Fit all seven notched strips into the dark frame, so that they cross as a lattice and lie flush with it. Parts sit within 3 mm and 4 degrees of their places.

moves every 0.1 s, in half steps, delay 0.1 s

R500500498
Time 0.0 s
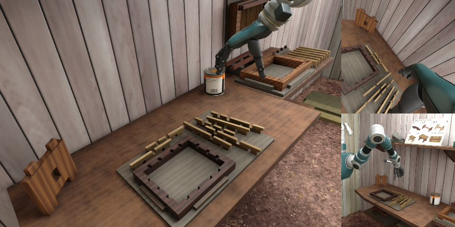C532 R544567399501600500409501542096t515488623i521606624m504606625r487607622l472604602e621470354

hold
Ri501500500r500489501l500498501
Ri502500500m501500500r500458494l502476507
Ri502500500m502500500r502437467l506446496
Rm502500500r503449447l507439468
Rr502477457l505461455
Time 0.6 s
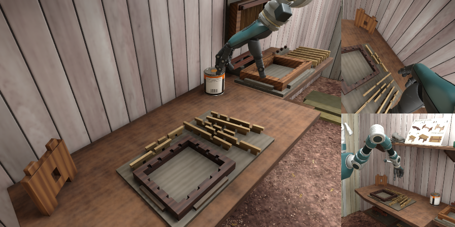C532 R544567399501600500409501542096t515488623i522605624m504606625r487577620l473589608e621470354

Rl501489465
Rr500500496l500500486
Rr500500498l501500497
Rr500500498l501500498 B498502494
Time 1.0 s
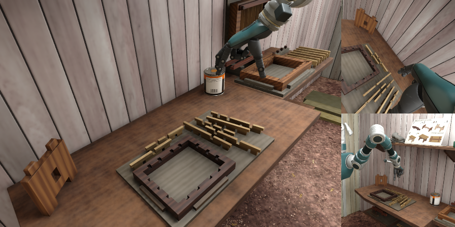C532 R544567399501600500409501542096t515488623i523606624m506606625r490539571l478538563e621470354

Rr500500498 B493505479
R500498496r500500498 B487511459
Rr500500498l500500498 B482515445
B480517440
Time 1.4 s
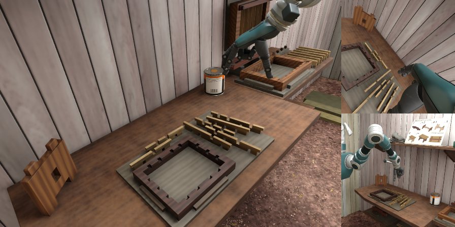C532 R551568398501600499412501547096t515488623i523606624m506606625r490539568l479538562e626470349

B482515447
Rr500501499l500501499 B488510462
B495505483
hold
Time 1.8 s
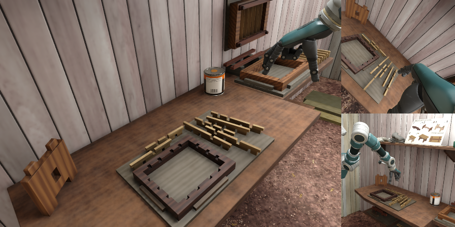C532 R575567389500600500420500559096t515488623i523606624m506606625r490539567l479539560e641470330

hold
hold
hold
hold
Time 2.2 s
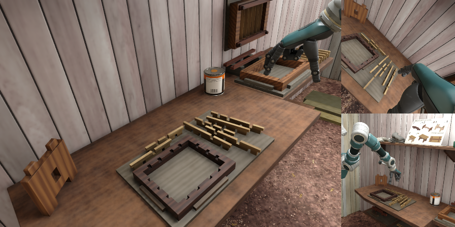C532 R574567390501600499420501560096t515488623i523606624m506606625r490540566l479539559e641470330

hold
hold
hold
R498504498
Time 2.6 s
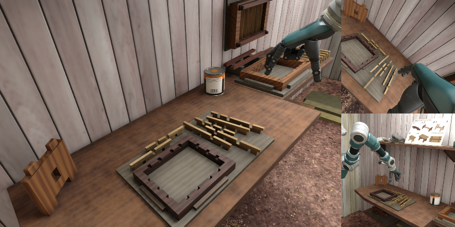C532 R575567390501600499420501560096t515488623i523606624m506606625r490540566l479539559e641470330

R498514498e504520502
R498530498e504536502
R500544498e504548502
R500554498e500548508
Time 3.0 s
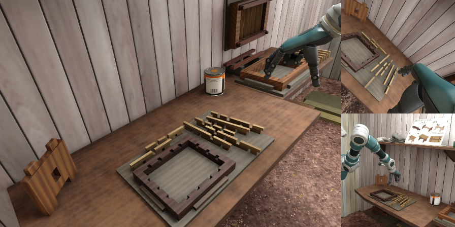C532 R575571390501600499420501560096t515488623i523606624m506606625r490540566l479539559e641473330

R498554498e500550510
R498548498e502550506
R498542498e504548502
R500540498e504548500
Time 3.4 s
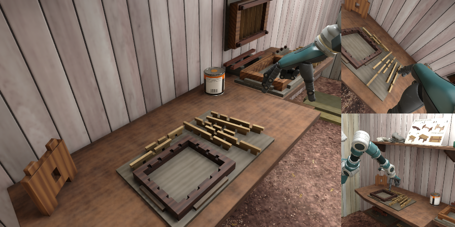C532 R575582390501600499420501560096t515488623i523606624m506606625r490540566l479539559e640482331

R498540498e504548500
R498542498e504550502
R498542498e504548502
R500536498e506548496
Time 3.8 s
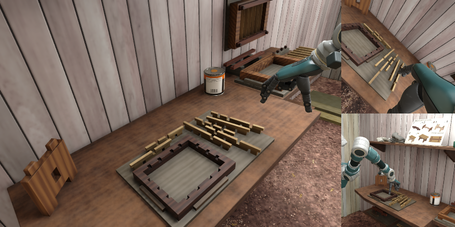C532 R575589390501600500420501560096t515488623i523606624m506606625r490540566l479539559e640491331

R500520498e508538492
hold
hold
hold
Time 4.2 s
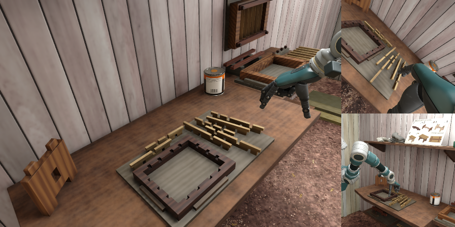C532 R575594390501600499420501560096t515488623i523606624m506606625r490540566l479539559e641497329

hold
hold
R494502500500488500500t500503501i500494501m500497500
R488504505500474500500t500509501i500488501m500491500
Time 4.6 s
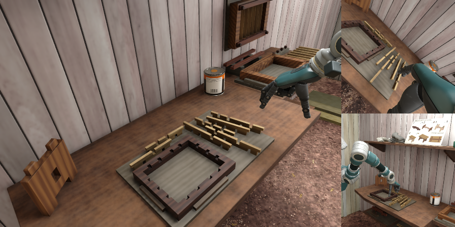C532 R575594390501600499420501560096t515488623i523605624m506606625r490540566l479539559e641497330

R482508511500458500500t500512501i501486501m500488500
R481510513502448500500t500511500i501488500m500488500
R475510513502438502500t500511500i500489500m500488500
R473510515500432502500t500513500i500489500m500488500e521608569
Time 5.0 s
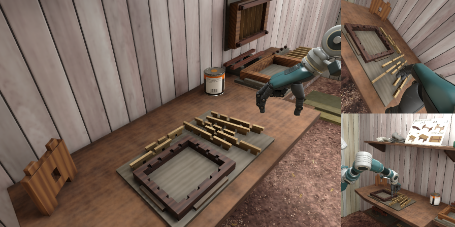C532 R571596392500600500405500532075t515501624i524589626m506593625r490540566l479539559e649511336

R471512515500428500500t500514500i500489500m500488500
R471514517500428500500t500512500i500488500m500488500
R471512515502430500500t500510500i500488500m500488500
R473512515500430500500t500509500i500487500m500488500
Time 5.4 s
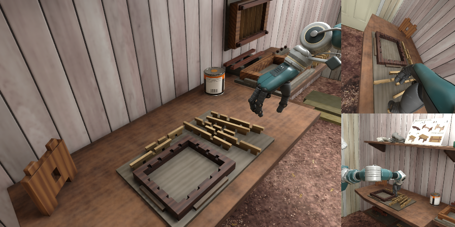C532 R566598395500600500401499489048t515515624i524576626m506579625r490540566l479539559e650530350

R473512515500428500500t500509500i500494500m500488500
R473514515500428500500t500510500i500494500m500495500
R473512515500430500500t500503500m500495500
R475512515500430500500t500504500
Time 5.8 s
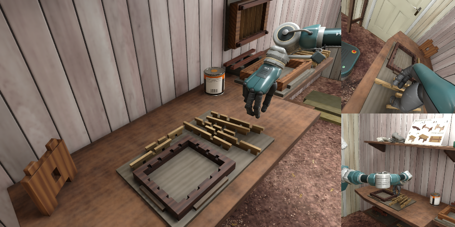C532 R560601399499600499422499437022t515527625i524564626m506565625r490540566l479539559e641543365

R475512515500428500500t500502499i500498499m500498499
R473512515500428500500t500508498i499496498m500496498r500500498l500500499
R473512515500430500500t500501500i500500499m500499500r500500499l501500500
R475512513500432498500t500503500i500499500m500498500e410550538
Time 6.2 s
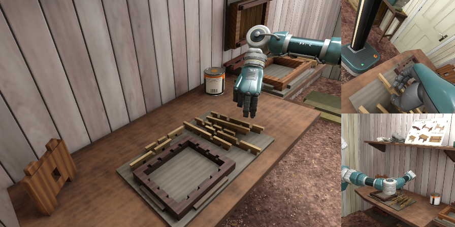C532 R554604403498600498462497408014t515532623i523560624m506561624r490540565l478539559e626559377

R478510511500442498500t501506498i500498500m500497499r500501498l500500498e421530530
R482506509500452498500t501510497i499496499m500495498r500500497l500500497e441502521
R484506507500458498500t500497501i500503501m500502501r500500501l500500501e455476516
R484506507502458500500l500500502e457454518
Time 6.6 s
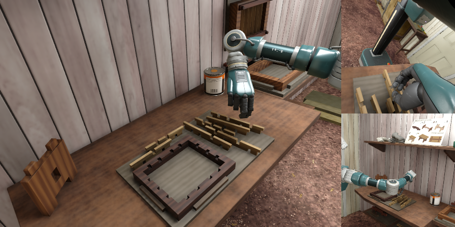C532 R550606406500600496500496400004t516539622i523558624m506558623r490540563l479539557e611565383

R484506509502456500500r500500502e457446516
R482506509500454500500r500500501l500500501e453448514
R480508509500450498500
R478510511500440498500
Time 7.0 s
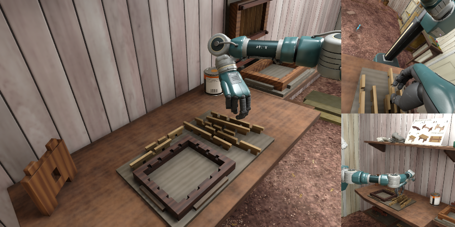C532 R547607408500600496527496404016t515531624i524562626m506562625r490540566l478539559e602555386

R475512515500432498500e426448505
R473508515502430500500e430454503
R473510515502430498500e440474499
R475510513500428498500e448486498
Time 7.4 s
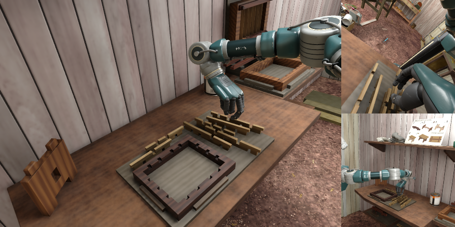C532 R541610411503600497570496429017t515531624i524563626m506562625r490540566l478539560e588546388

R475508513500428498500
R473502513500428498500
R473500513500428498500
R473500513500428500500
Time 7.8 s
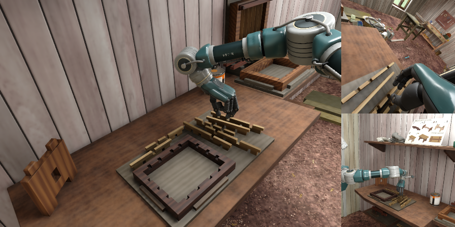C532 R537611415505600498594495466017t515531624i524563626m506562625r490540566l478539560e579544387

R473502515502428500500
R475504515502430500500
R473504513502430498500
R475506513502430498500e506484498
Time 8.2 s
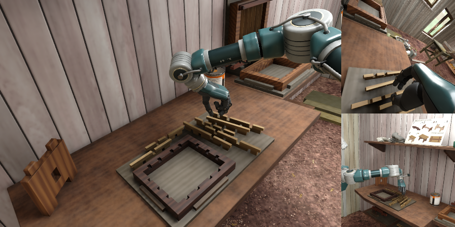C532 R531612419506600501597494522017t515531624i524563626m506562625r490540566l478539560e577542387

R475508513502432498500e510490500
R477512513502438500500e514498501
R480518509502448500500e514504501
R486524507502460500500
